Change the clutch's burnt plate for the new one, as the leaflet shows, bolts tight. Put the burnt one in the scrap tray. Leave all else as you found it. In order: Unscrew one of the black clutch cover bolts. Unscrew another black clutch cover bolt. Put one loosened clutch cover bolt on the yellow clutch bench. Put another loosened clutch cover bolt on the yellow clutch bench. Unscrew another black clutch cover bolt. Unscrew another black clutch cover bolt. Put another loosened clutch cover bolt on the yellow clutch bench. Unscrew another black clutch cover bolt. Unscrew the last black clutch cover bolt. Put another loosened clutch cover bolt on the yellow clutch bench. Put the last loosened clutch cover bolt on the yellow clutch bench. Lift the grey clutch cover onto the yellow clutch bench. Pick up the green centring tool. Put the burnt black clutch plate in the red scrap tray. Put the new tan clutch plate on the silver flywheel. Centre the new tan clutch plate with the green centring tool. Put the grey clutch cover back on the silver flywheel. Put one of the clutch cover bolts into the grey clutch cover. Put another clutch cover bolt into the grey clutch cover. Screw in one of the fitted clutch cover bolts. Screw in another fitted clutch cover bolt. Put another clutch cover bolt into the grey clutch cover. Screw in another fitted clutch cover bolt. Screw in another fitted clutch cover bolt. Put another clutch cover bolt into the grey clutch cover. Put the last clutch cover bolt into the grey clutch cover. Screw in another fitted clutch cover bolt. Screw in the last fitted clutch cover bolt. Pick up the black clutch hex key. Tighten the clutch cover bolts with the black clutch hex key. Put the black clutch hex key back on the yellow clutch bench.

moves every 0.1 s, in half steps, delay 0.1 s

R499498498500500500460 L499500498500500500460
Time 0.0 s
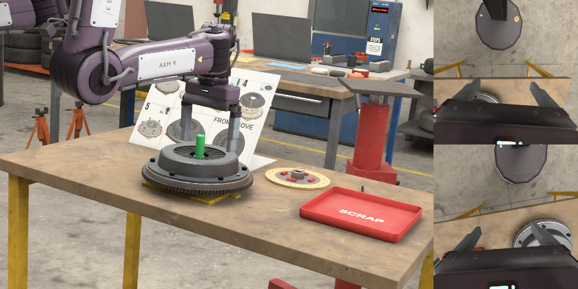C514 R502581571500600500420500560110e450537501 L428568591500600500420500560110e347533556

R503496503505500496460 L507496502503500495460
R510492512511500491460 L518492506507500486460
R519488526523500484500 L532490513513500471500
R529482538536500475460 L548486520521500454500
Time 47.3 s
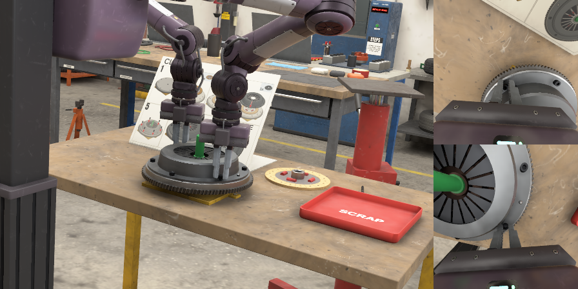C514 R512608604500600500600500492011e553503554 L485609658499600500600501492012e423499667

R501500502500394500500 L495498496499392498500
R502500503500388500500 L494500495499386498500
R502500503500392500500e498480518 L497500495499390498500
R501500504500400500510 L497498495499398498510
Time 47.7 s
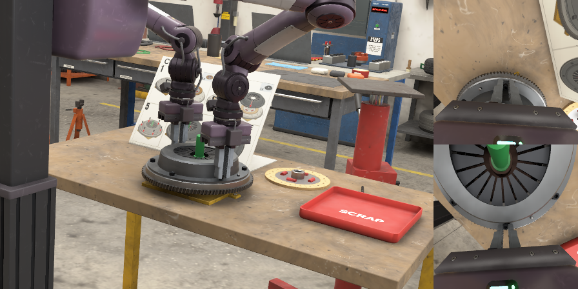C514 R513608604500600500574500567011e553499557 L484609658500600500575500567012e419506668

R500500503500424500500 L499498496500422500508e492518499
R500500503500454500500 L500498497500452500500
R500500500500494500500 L500498500502492499500
R496500498500530500500 L497500500500528500500
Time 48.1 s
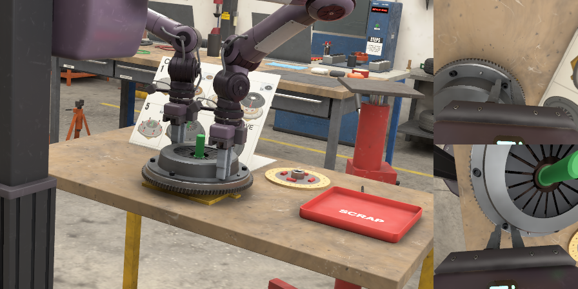C514 R514608605500600500535500594021e553497558 L484608657500600500536500593022e418509668

R494498495500564500500 L498498501499562498500
R494498495502590499500 L500498503500590500500
R494498495502606499500 L500498503500604500500e519466496
R495498496500612500500 L502498503500610500500
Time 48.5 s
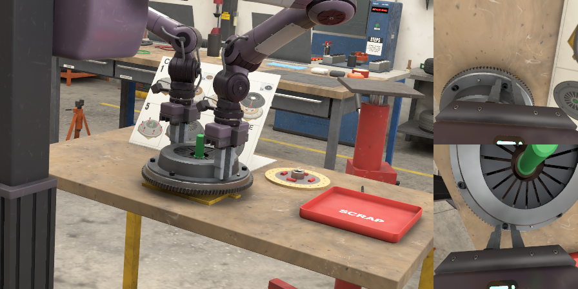C514 R513609604500600500579500562021e553501555 L484609657500600500579500562020e420503668

R493500497500608500500e499514498 L504498502500610500500
R492500499500600500480 L502498499500600500480
R493498500500574500500 L500498500500574500500
R494498499500544500500 L499498498499546498500
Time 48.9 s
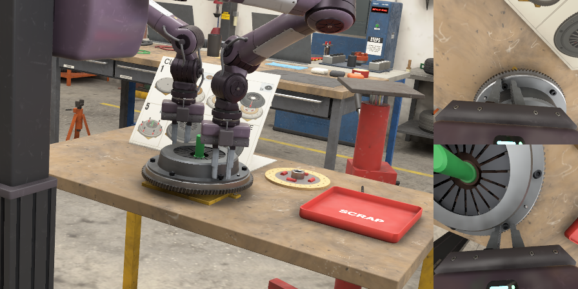C514 R512609604500600500600500495021e553503554 L485608658500600500600500495020e423498666

R497498500500508500500 L497498500499506498500
R500498500500472500500 L494500499500470500500
R500498500500436500500 L494500499502436499500
R503498500500410500500e499484513 L494500499502410499500e490524503
